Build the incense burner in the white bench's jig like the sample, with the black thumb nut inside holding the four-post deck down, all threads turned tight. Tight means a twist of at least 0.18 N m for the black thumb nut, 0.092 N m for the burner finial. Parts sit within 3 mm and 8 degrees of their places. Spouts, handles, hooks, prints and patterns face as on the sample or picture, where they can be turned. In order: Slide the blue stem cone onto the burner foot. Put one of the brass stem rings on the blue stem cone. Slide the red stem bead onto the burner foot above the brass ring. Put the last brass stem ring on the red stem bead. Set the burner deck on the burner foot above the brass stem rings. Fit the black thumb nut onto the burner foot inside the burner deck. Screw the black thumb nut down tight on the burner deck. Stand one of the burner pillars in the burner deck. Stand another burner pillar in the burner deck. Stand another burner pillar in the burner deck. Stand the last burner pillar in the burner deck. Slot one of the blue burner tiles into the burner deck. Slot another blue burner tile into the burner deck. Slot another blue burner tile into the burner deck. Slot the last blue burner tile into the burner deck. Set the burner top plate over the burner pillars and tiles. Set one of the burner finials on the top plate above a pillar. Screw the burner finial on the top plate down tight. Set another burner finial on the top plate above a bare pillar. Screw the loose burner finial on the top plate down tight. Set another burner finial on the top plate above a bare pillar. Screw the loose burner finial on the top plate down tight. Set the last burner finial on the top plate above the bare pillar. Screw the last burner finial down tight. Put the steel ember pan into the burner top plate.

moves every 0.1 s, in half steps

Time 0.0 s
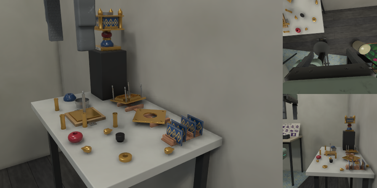C518 R474509337500600500558500418110e384443339

hold
B505500500
B516500500
B527500500
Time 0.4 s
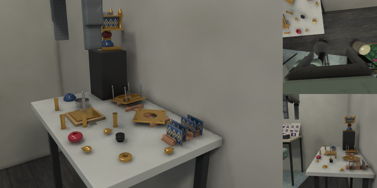C518 R478509339500600500558500418110e386443341

B529500501
B519500501
hold
hold
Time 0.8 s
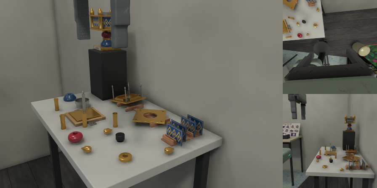C518 R483509344500600500558500419110e393443346

hold
hold
hold
R497502503500500500460
R493508518500500500460
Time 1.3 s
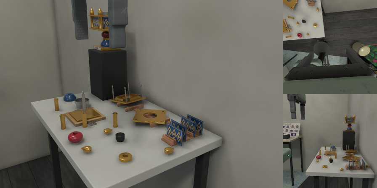C518 R483509344500600500558500419101e393443345

R485514537500500500464
R475522562
R468530583
R463534592
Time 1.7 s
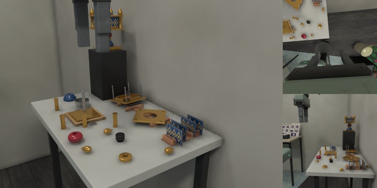C518 R478514356500600500558500419065e389442345

R462536593
R462536593
R461536595
R461536595
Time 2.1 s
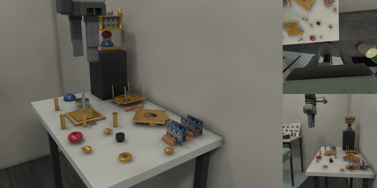C518 R470522377500600500558500418065e387442346

R462536593
R464534594
R464534594
R462536593
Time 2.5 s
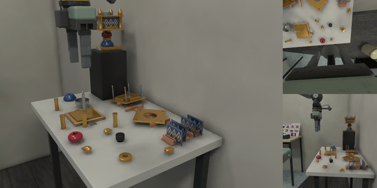C518 R461530398500600500558500419065e389443352

R462536593
R461536595
R461536595
R462536593
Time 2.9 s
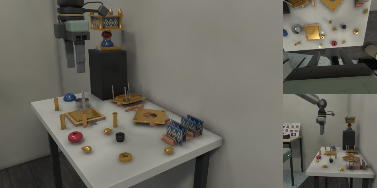C518 R453538418500600499558500419065e393445361

R464536594
R464536594
R462536593
R462538593
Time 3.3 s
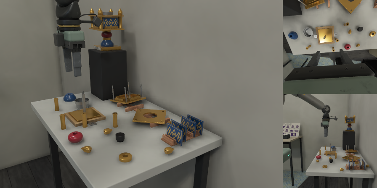C518 R445546439500600500558500419065e396449373

R463540592
R463540592
R463540592
R463542592e498542571
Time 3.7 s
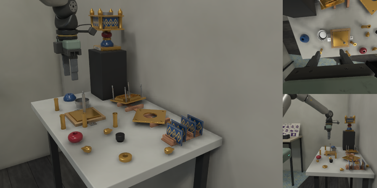C518 R436555459500600499558500419065e398456388

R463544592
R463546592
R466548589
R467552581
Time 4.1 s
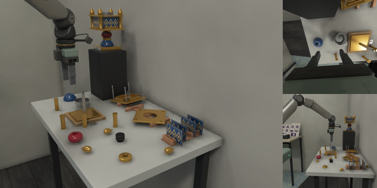C518 R428565479500600499558500418065e398468404

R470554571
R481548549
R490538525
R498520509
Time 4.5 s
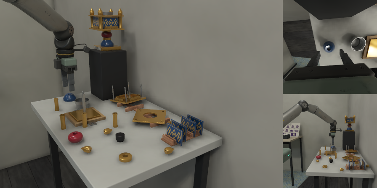C518 R424575491500600500558500419065e397478413

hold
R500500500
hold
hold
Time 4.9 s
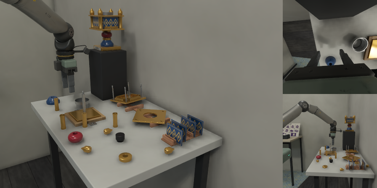C518 R424576491500600500558500419065e397478414

hold
hold
R489498491
R474496481
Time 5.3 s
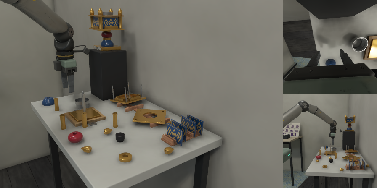C518 R423576490500600500558500419065e397477413

R456494472
R444494464
R439498460
R444506464
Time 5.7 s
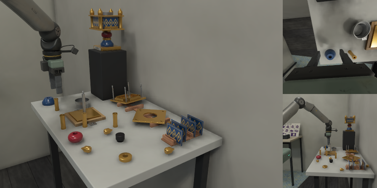C518 R412575483500600500558500419065e391470408

R462516477
R482520488
R495514496
hold
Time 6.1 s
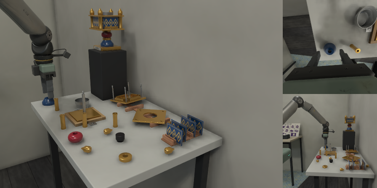C518 R406578479500600500558500419065e389468407

hold
hold
R500518500
R500534500
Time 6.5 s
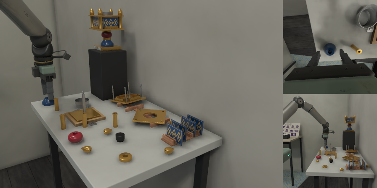C518 R406581479500600500558500419065e389469407

R500536500
R500528500
R500516500
hold
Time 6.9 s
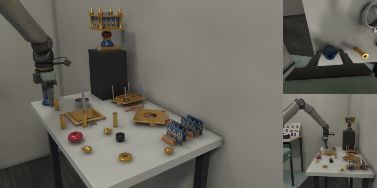C518 R406586479500600500558500419065e390472410

hold
R500500500500500500460
R500500500500500500460
R500500500500500500460
R500500500500500500490
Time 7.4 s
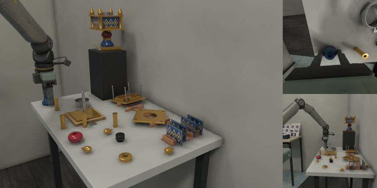C518 R406586479500600500558500419051e390472410

R500496500500500500490
R501478498500500500490
R505456497
R520434485
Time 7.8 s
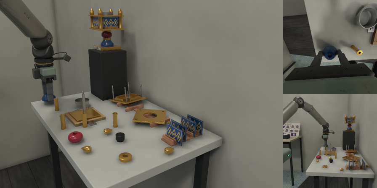C518 R407579479500600500558500419051e389469408

R539420472
R557426456
R570442446
R580456441
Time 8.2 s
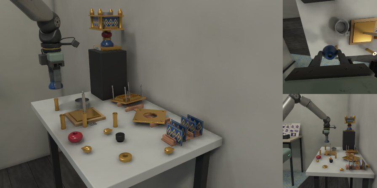C518 R421565469500600500558500419051e393461397

R582466438
R585474435
R586478436
R585482438
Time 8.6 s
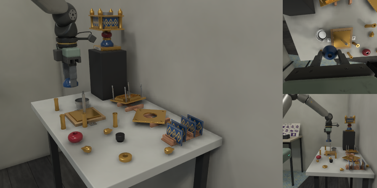C518 R439559455500600500558500419051e398456388

R577488441
R556504458
R532516477
R513512490
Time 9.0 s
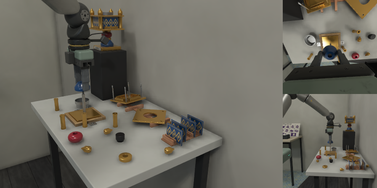C518 R450560447500600500558500419051e403456384

hold
R500500500
hold
hold
hold
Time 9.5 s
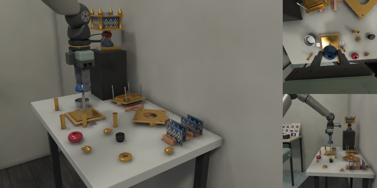C518 R450560447500600500558500419051e403456384

R500512500
R500526500
R500546500
R500560500
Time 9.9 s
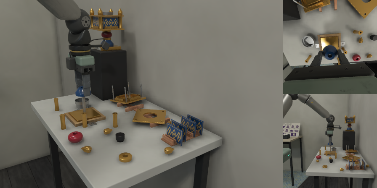C518 R450566447500600500558500419051e405458386

R500568500
R500568500
R500554500
R499536502
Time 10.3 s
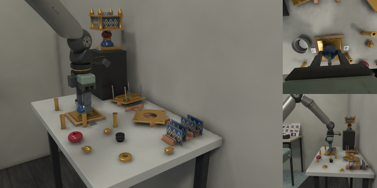C518 R450580447500600500558500419051e408462392

R500516500
hold
hold
hold
R500502500500500500510
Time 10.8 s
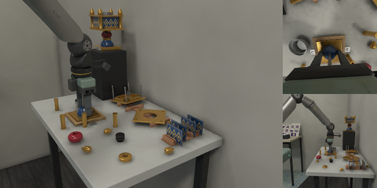C518 R450582447500600500558500419051e409463393

hold
hold
hold
R500488500
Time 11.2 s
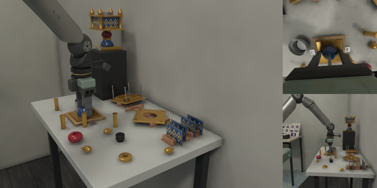C518 R450583447500600500558500419061e409463393

R499468502
R501444498
R505422494
R512412482
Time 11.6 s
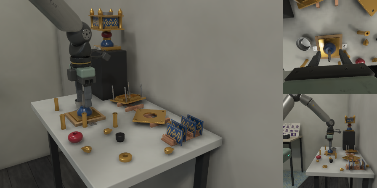C518 R450571446500600500558500419061e406459388

R522412464
R536430444
R547458424
R553488414
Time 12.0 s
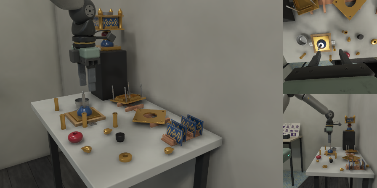C518 R457556435500600500558500419061e404453377

R556510414
R556526414
R554538415
R553544417
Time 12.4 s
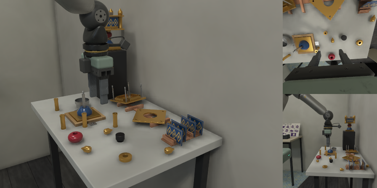C518 R470561416500600500558500419061e408452371

R552544418
R551546420e535512495
R551548420
R549548421
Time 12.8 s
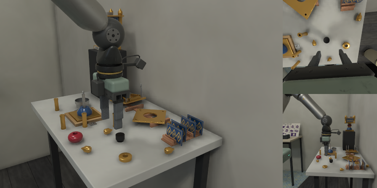C518 R481571398500600500558500419061e417455370

R547548424
R538544441
R525538464
R511526480
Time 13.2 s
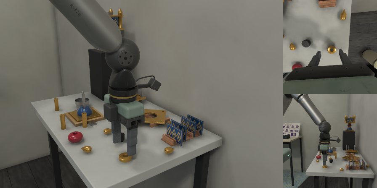C518 R489581385500600500558500418061e426459367

R502512494
hold
hold
R500508500500500500486
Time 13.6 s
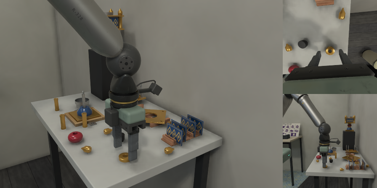C518 R489582384500600500558500419061e427460367

R501518498
R500520500
R500516500
R500508500
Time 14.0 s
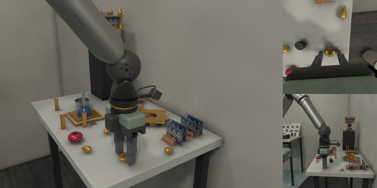C518 R489586384500600500558500419047e429462368

hold
hold
R500500500500500500460
R500500500500500500460
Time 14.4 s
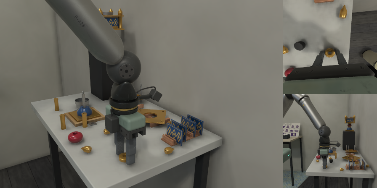C518 R489586384500600500558500419033e429462368

R500500500500500500460
hold
R500496500
R497482503
R495464509
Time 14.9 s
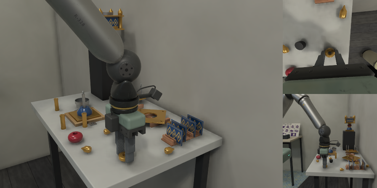C518 R489585384500600500558500419032e428461368

R481450529
R468444551
R457448568
R453458576
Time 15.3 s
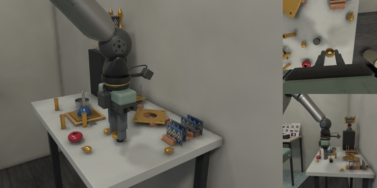C518 R483573394500600500558500419032e419456369

R451464579
R448468582
R447472583
R448474582
